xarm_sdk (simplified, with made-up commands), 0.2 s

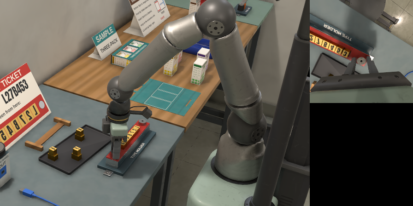R 399 132 62, 0 0 -100, -55 83 0, 33. Camera -136 1318 1006, 29 -81 -50, -92 -39 10
arm.set_servo_cartesian([399.2, 132.1, 62.2, -179.9, 0.2, -146.4])
arm.set_gripper_position(257)

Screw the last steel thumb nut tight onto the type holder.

arm.set_servo_cartesian([399.6, 132.1, 62.1, -180.0, 0.1, -146.1])
arm.set_gripper_position(294)
